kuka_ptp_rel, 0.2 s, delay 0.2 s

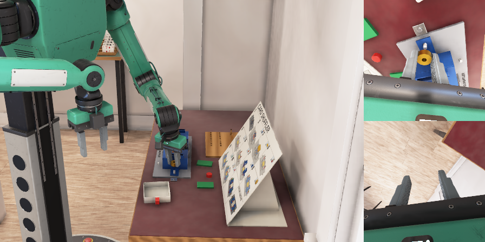R joints 89 68 -105 131 -102 78 -91, 416 -294 331, 1 1 -100, 41 91 1, 50. L joints 11 23 -48 103 15 -102 133, 412 162 63, 2 21 -98, -100 8 0, 24. Torso joints 870. Base. Camera 1129 -1153 902, -42 81 -41, 89 46 0

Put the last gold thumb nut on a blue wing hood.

L: PTP_REL {A1 -0.25, A2 -0.21, A3 -0.11, A4 -1.29, A5 -0.37, A6 1.29, A7 -0.17}
L: GRIP(0.3)
